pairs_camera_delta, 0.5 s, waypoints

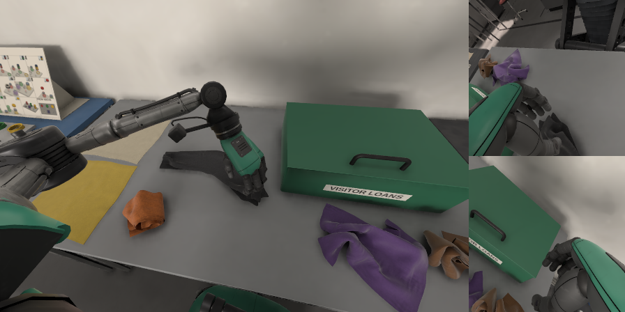R 481 12 223, 5 67 74, 11 -74 66, 47, tips 15 16 124, 21 78 125, 4 78 125, -13 78 122, -27 80 109. L 12 67 459, -3 61 79, -68 -59 43, 44, tips 15 -18 124, 21 -77 125, 4 -77 125, -13 -77 121, -27 -79 109. Base. Head 19 40. Camera 478, -5 -67 -74

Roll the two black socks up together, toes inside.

R: position x=+0 y=+0 z=+0 grip=+1 thumb thumb_x=+0 thumb_y=+0 thumb_z=+0 index index_x=+0 index_y=+0 index_z=+0 middle middle_x=+0 middle_y=+0 middle_z=+0 ring ring_x=+0 ring_y=+0 ring_z=+0 little little_x=+0 little_y=+0 little_z=+0 | L: position x=+46 y=+23 z=+38 rotation rx=+0.7 ry=-0.3 rz=+0.3 grip=+1 thumb thumb_x=+0 thumb_y=+0 thumb_z=+0 middle middle_x=+0 middle_y=+0 middle_z=+0 ring ring_x=+0 ring_y=+0 ring_z=+0 little little_x=+0 little_y=+0 little_z=+0
